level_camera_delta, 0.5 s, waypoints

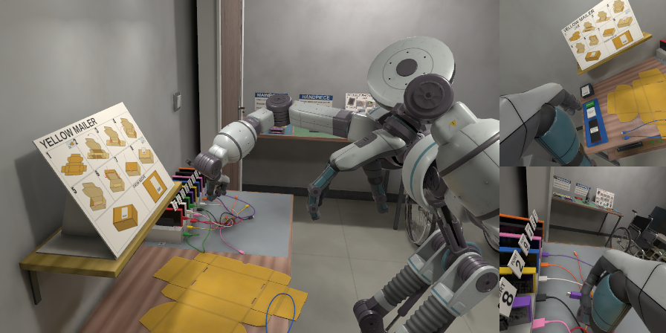R -139 718 1525, -19 97 15, 60 -1 80, 0, tips 23 50 133, 28 63 134, 9 56 79. L 207 346 711, 0 100 0, 100 0 10, 119, tips 21 14 152, 30 -130 154, 6 -130 154. Base. Camera 825, 1 35 94, 100 -2 0

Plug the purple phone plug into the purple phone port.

R459512506502520502500t505524484i505478484m500500500 L500500500500500500500
